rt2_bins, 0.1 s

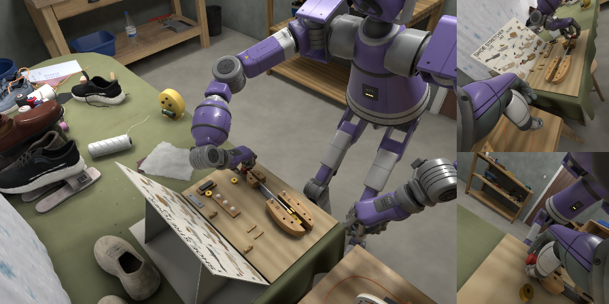R 426 -220 772, -25 5 -97, -95 16 26, 22, tips 14 28 124, 25 65 125, 6 66 125, -10 43 56. L 471 213 870, 0 0 -100, -64 76 0, 42, tips 15 -18 124, 24 -75 126, 6 -75 125, -10 -40 66. Base. Camera 1008 325 1595, -50 -53 -68, -67 74 -8

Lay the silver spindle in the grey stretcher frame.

0 128 128 128 127 128 128 193 128 127 128 128 129 128 128 129 128 128 128 128 128 128 128 128 128 128 142 128 128 128 128 128 128 128 128 128 128 128 128 128 128 128
